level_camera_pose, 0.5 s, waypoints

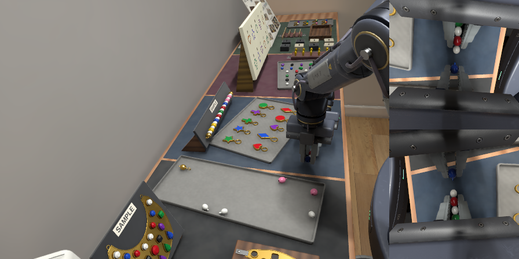R 264 584 732, -27 82 -51, -88 0 47, 15. L 236 566 682, 1 100 2, 88 0 -47, 15. Base. Camera 1440, -7 53 84, 99 14 0
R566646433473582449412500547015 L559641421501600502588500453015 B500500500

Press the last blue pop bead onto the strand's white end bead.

R566646433473582450412500547000 L560646422501600502588500453000
